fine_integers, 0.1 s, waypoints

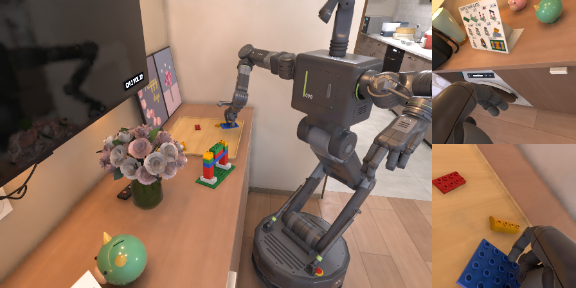R 168 -478 58, 0 0 -100, -25 -97 0, 29, tips 16 17 107, 16 79 108, 6 44 64, -10 41 57, -22 41 52. L 358 418 328, 0 0 -100, -100 0 0, 77, tips 15 0 124, 24 -93 126, 6 -93 125, -10 -40 66, -21 -39 60. Base. Camera 983 671 692, -47 -75 -47, -84 54 0
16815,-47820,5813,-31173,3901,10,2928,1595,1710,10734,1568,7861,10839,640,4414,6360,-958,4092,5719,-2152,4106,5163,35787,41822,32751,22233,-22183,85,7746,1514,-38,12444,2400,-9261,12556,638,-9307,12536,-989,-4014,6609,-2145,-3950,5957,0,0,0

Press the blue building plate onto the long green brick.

21721,-44478,10408,-31360,1888,-33,1452,1614,2709,10432,1768,6761,10438,649,4484,6317,-944,4085,5720,-2114,4079,5228,35887,41826,32709,22134,-22311,23,7785,1429,70,12433,2418,-9316,12557,636,-9332,12538,-993,-4018,6539,-2103,-3953,5930,-16,0,-6
